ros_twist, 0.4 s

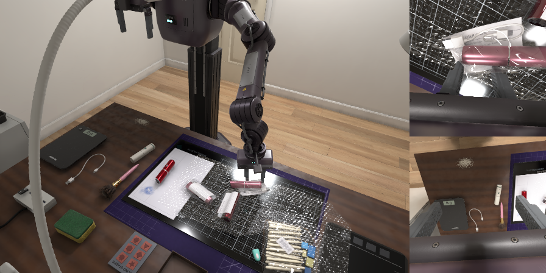R 443 40 417, 0 0 -100, 0 100 0, 110. L 521 564 29, -8 11 -99, 37 -92 -14, 40. Camera 1142 709 716, -68 -38 -63, -50 87 1

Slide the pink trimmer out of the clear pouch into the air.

right_twist: {linear: {x: -0.001, y: -0.001, z: 0.000}, angular: {x: 0.00, y: 0.00, z: 0.00}}
right_gripper: {position: 0.110}
left_twist: {linear: {x: -0.001, y: 0.001, z: 0.010}, angular: {x: -0.01, y: 0.00, z: 0.00}}
left_gripper: {position: 0.043}
